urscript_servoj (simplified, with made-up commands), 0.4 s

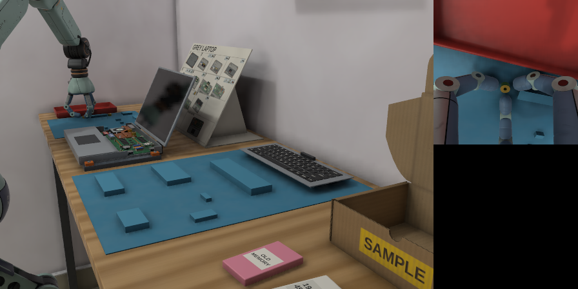R joints -51 36 90 -11 48 74, 322 432 3, 0 -1 -100, 96 -27 1, 24, tips 0 -20 132, 17 10 133, -18 10 133. Torso joints 210. Base. Camera 99 -1183 345, 41 87 -28, 90 -43 -2
servoj([-0.8988, 0.6357, 1.5658, -0.1971, 0.8428, 1.2936])
rq_move(212)
set_thumb([0.000, -0.020, 0.132])
set_index([0.017, 0.010, 0.133])
set_middle([-0.018, 0.010, 0.133])
set_torso([0.210])
set_base([0.000, 0.000, 0.0000])

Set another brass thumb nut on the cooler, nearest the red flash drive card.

servoj([-0.8981, 0.6412, 1.5660, -0.1980, 0.8373, 1.2856])
rq_move(216)
set_thumb([0.000, -0.017, 0.132])
set_index([0.015, 0.009, 0.133])
set_middle([-0.016, 0.009, 0.133])
set_base([0.000, 0.000, -0.0003])
